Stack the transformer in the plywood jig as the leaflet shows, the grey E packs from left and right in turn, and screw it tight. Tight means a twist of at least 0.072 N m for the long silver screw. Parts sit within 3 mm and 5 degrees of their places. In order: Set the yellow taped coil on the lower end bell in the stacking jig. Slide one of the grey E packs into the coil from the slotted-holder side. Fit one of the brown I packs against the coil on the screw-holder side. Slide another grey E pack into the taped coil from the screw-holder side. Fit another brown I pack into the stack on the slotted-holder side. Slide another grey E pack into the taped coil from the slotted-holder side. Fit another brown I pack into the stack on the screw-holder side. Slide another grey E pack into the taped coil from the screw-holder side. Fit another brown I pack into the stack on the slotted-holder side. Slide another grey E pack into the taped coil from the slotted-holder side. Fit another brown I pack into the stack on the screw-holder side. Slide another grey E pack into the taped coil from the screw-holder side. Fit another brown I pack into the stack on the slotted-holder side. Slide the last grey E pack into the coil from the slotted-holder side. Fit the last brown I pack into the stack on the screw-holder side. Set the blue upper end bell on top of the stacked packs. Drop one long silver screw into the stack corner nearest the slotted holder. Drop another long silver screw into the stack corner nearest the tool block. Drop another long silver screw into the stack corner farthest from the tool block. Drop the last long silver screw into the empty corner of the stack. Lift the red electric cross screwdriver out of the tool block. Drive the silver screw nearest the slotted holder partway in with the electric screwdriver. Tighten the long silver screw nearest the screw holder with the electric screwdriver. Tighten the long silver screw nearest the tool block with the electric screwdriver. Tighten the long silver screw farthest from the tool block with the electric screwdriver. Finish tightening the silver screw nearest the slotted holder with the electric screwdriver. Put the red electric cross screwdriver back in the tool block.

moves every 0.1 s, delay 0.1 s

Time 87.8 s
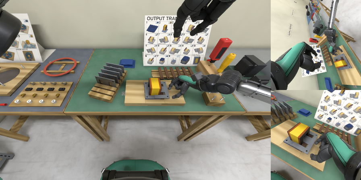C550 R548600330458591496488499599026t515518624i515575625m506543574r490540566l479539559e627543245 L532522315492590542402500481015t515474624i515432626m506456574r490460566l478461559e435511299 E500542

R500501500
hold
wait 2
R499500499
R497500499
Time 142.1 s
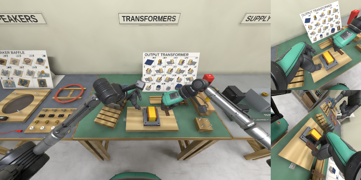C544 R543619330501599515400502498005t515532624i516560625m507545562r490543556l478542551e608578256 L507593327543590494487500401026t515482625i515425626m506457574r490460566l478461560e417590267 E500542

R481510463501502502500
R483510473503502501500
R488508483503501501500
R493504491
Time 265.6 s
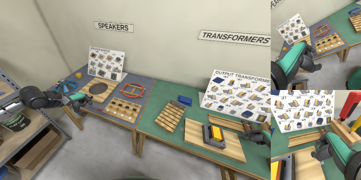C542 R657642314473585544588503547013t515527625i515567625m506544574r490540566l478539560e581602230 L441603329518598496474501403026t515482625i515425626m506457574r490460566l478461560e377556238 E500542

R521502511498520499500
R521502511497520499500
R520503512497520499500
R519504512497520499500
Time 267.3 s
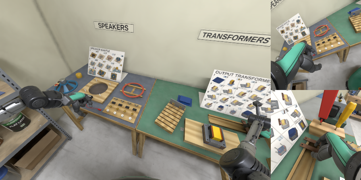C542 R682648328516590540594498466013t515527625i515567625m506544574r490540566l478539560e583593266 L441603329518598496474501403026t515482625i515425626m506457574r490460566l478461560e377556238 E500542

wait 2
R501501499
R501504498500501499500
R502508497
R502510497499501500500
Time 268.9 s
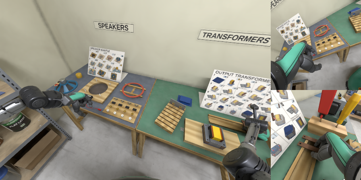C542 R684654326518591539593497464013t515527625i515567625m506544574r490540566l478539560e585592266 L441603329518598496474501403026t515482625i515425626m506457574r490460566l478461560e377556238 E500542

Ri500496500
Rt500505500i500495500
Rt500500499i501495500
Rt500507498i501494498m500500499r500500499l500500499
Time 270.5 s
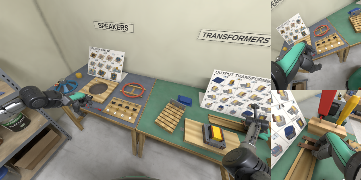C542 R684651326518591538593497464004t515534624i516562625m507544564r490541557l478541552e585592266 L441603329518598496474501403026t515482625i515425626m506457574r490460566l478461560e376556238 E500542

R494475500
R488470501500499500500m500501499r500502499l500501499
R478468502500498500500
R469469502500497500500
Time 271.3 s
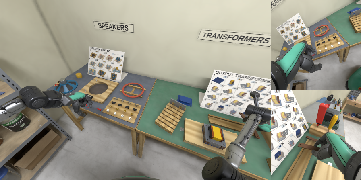C542 R661626328516590539595496470004t515534624i516562625m507545563r490543556l478542551e569601258 L441603329518598496474501403026t515482625i515425626m506457574r490460566l478461560e377556238 E500542

R460475502500496501500e505508473
R467479502500496501500e508505478
R477485502e508502485
R486491502e507500491
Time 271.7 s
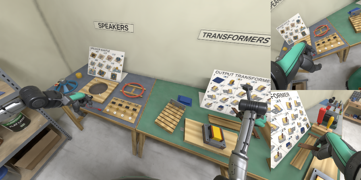C542 R646617329513591540597497475004t515534624i516562625m507545563r490543556l478542551e571603248 L441603329518598496474501403026t515482625i515425626m506457574r490460566l478461560e377556238 E500542

R494496501500499500500
R498499500
hold
hold
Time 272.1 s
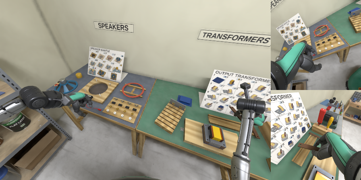C542 R644616329513591540597497475004t515534624i516562625m507545563r490543556l478542551e572603247 L441603329518598496474501403026t515482625i515425626m506457574r490460566l478461560e377556238 E500542

B500500499
B500500491
B500500477
B500500460
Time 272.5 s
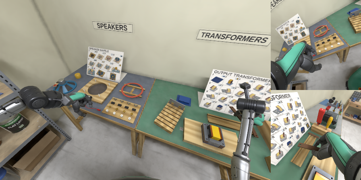C542 R644616329513591540597497475004t515534624i516562625m507545563r490543556l478542551e572603247 L441603329518598496474501403026t515482625i515425626m506457574r490460566l478461560e377556238 E500542

B500500447
B500500437
B500500432
B500500431
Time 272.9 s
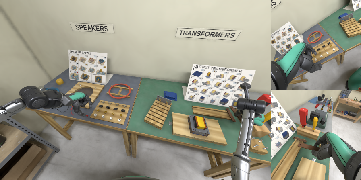C542 R644617329513591540597497475004t515534624i516562625m507545563r490543556l478542551e572603247 L441603329518598496474501403026t515482625i515425626m506457574r490460566l478461560e377556238 E500542

B500500436
B500500445
B500500458
B500500473
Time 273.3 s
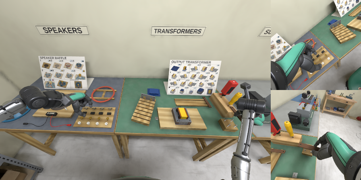C542 R644617329513591541597497476004t515534624i516562625m507545563r490543556l478542551e572603247 L441603329518598496474501403026t515482625i515425626m506457574r490460566l478461560e376556238 E500542

hold
hold
B500500500
Rt503518494i503481493 B500500494
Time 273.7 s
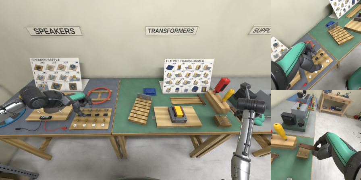C542 R644616329513591541597497476004t515534624i516562625m507545563r490543556l478542551e572603247 L441603329518598496474501403026t515482625i515425626m506457574r490460566l478461560e377556238 E500542

B500500482
B500500466
B500500451
B500500440
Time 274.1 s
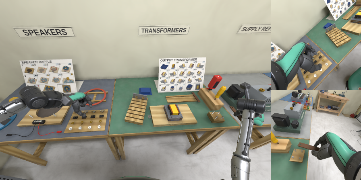C542 R644616329513591540597497475005t516534624i516562625m507545563r490543556l478542551e572603247 L441603329518598496474501403026t515482625i515425626m506457574r490460566l478461560e377556238 E500542

B501499434
B501499433
B500500436
B500500444
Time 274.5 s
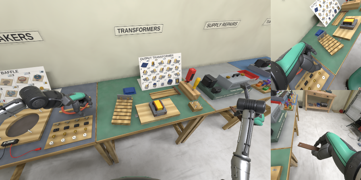C542 R644617329513591540597497475005t516534624i516562625m507545563r490543556l478542551e572603247 L441603329518598496474501403026t515482625i515425626m506457574r490460566l478461560e376556237 E500542

B500500457
B500500473
B500500489
hold
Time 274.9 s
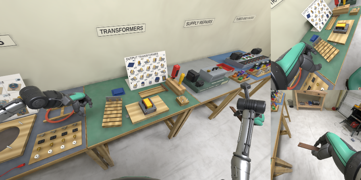C542 R644616329513590541597497476005t516534624i516562625m507545563r490543556l478542551e572603247 L441603329518598496474501403026t515482625i515425626m506457574r490460566l478461560e377556238 E500542

hold
hold
hold
Re504500498
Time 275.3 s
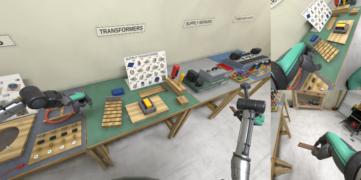C542 R644617329513591540597497475005t516534624i516562625m507545563r490543556l478542551e572603247 L441603329518598496474501403026t515482625i515425626m506457574r490460566l478461560e377556238 E500542

Re518498489
R501499499e532494481
R502498499e539489478
R501498499500500500500e540486480
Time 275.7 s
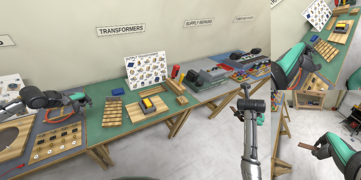C542 R644616329513590541597497476005t516534624i516562625m507545563r490543556l478542551e583601240 L441603329518598496474501403026t515482625i515425626m506457574r490460566l478461560e377556238 E500542

R501499499e539483482
R501499500500500500500e538480484
Re538476486
R500499500500500500500e536473488
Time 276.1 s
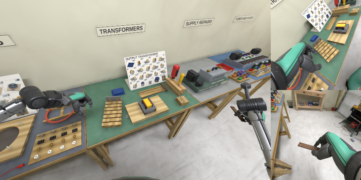C542 R644616329513590541597497476005t516534624i516562625m507545563r490543556l478542551e600592234 L441603329518598496474501403026t515482625i515425626m506457574r490460566l478461560e377556238 E500542

R500498499e534470491
R501498499e533468494
R501498500500500500500e531466496
Re528465499
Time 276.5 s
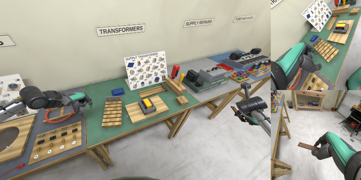C542 R644617329513590541597497475005t516534624i516562625m507545563r490543556l478542551e614579231 L441603329518598496474501403026t515482625i515425626m506457574r490460566l478461560e377556238 E500542

R500498500e517475500
Re506491500
hold
hold
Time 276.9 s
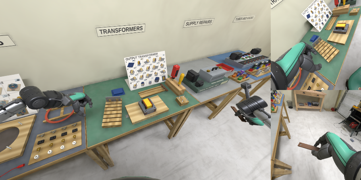C542 R644617329513591540597497476005t516534624i516562625m507545563r490543556l478542551e618573231 L441603329518598496474501403026t515482625i515425626m506457574r490460566l478461560e377556238 E500542

hold
R500497500
R500494500
R500487500
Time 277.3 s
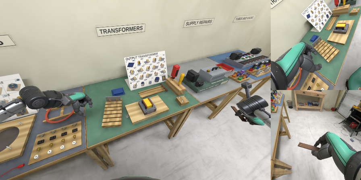C542 R644615329513591540597497476005t516534624i516562625m507545563r490543556l478542551e618573231 L441603329518598496474501403026t515482625i515425626m506457574r490460566l478461560e377556238 E500542

R500480500
R497472501499499502500
R494468502498497505500e506489504
R490465505497495508500e507487508
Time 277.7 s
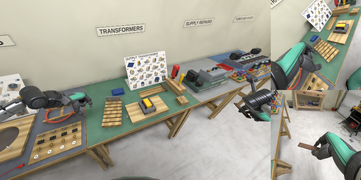C542 R643605330509591539597500477005t516534624i516562625m507545563r490543556l478542551e620570232 L441603329518598496474501403026t515482625i515425626m506457574r490460566l478461560e377556238 E500542

R486465507496493511500e507488512
R479467509495491512500
R472469510495489512500
R465472512496488511500
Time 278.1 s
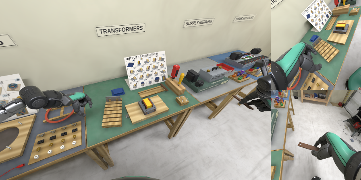C542 R634591333489594533598515489005t516534624i516562625m507545563r490543556l478542551e622565238 L441603329518598496474501403026t515482625i515425626m506457574r490460566l478461560e376556238 E500542

R459476513497487509500e503488520
R454479513498487507500e506479518
R451483513499488505500e506475518
R449488513499488503500e500489521
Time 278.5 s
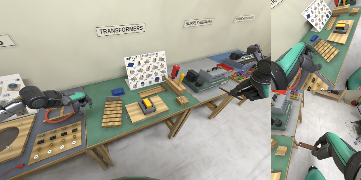C542 R614582338474593526597525506005t516534624i516562625m507545563r490543556l478542551e625557246 L441603329518598496474501403026t515482625i515425626m506457574r490460566l478461560e377556238 E500542

R448492513500489502500e494500525
R447496513501489501500e490506527
R447497512502489500500e488506527
R446500511502490499500e486507528
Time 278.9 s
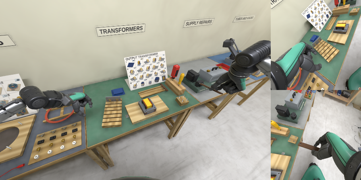C542 R591580343469593522594526522005t516534624i516562625m507545563r490543556l478542551e621559257 L441603329518598496474501403026t515482625i515425626m506457574r490460566l478461560e377556238 E500542

R446502511502490498500e483509529
R447505511503490497500e482506529
R447507511503491497500e480507528
R448510510503492497500e476510527
